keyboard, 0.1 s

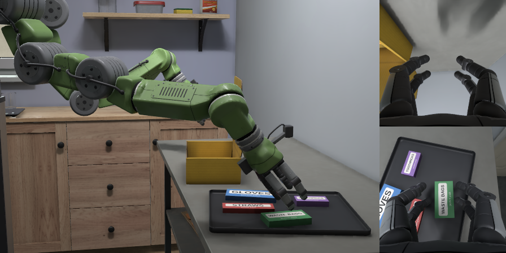R 223 335 1020, 58 81 13, 22 0 -98, 57, tips 18 -40 147, 18 33 147, -18 33 147, -18 -34 147. L 59 267 1683, 61 79 -5, 9 0 100, 52, tips 18 34 147, 18 -34 147, -18 -34 147, -18 34 147. Base. Camera 402, 0 18 98, 100 0 0

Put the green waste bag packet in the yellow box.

R> f1 x8 thumb 0 -5 -1 index 0 -2 -1 middle 0 -3 -1 ring 0 2 -1 L> x1
